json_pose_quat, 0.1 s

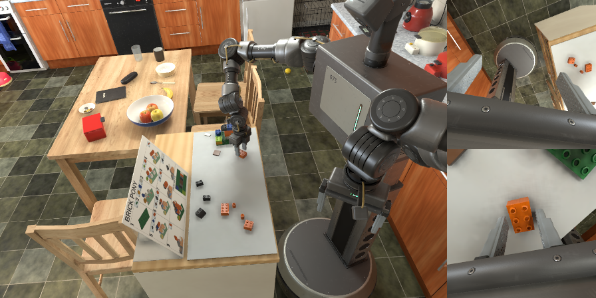R 350 -361 41, 0 0 -100, -86 -50 0, 41. L 350 339 462, 0 0 -100, 64 -77 0, 110. Base. Camera 701 633 1078, -19 -70 -69, -94 33 -8
{"right": {"position": [0.350, -0.361, 0.041], "rotation": [0.002, 0.867, -0.499, 0.001], "gripper": 0.041}, "left": {"position": [0.350, 0.339, 0.462], "rotation": [0.000, 0.941, 0.339, -0.002], "gripper": 0.110}, "base": [0.000, 0.000, 0.000]}

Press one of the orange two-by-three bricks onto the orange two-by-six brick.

{"right": {"position": [0.350, -0.361, 0.031], "rotation": [0.001, 0.867, -0.498, 0.002]}, "left": {"position": [0.351, 0.339, 0.462]}}
